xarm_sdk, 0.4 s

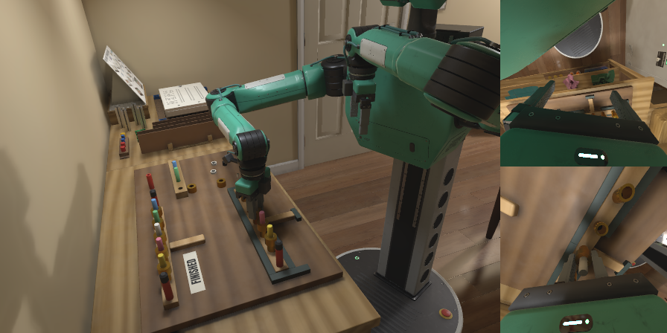R 537 -149 81, 0 0 -100, -94 -34 0, 31. L 247 -37 294, -1 0 -100, 67 74 -1, 110. Base. Camera 1007 483 678, -51 -70 -50, -78 62 -8
right.set_servo_cartesian([536.6, -148.8, 80.9, -180.0, 0.1, -70.2])
right.set_gripper_position(236)
left.set_servo_cartesian([247.2, -37.5, 293.8, -179.5, -0.3, 138.1])
left.set_gripper_position(850)
base.move(0.0, 0.0, 0.0)

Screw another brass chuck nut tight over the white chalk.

right.set_servo_cartesian([538.1, -149.6, 80.9, -179.5, 0.0, -81.4])
right.set_gripper_position(158)
left.set_servo_cartesian([247.3, -37.5, 293.8, -179.5, -0.3, 138.1])
base.move(0.0, -0.1, 0.0)
